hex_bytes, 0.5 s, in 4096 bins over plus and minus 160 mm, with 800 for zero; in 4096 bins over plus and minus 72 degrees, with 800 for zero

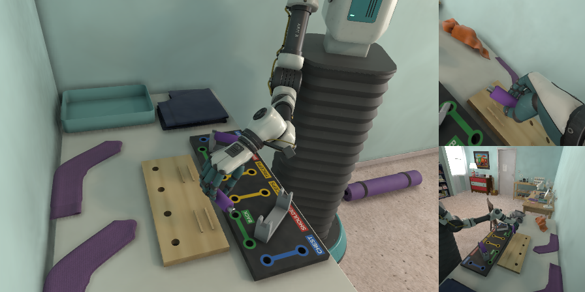R 38 577 589, -25 95 -20, -74 -32 -59, 27, tips 15 25 124, 20 67 125, 4 67 125, -13 66 121, -28 63 109. Base. Camera 706, 4 59 81, 100 -7 0

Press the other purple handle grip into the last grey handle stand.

98F6487247FD930487E0C800800800800800800800800800800800800800800800800800800
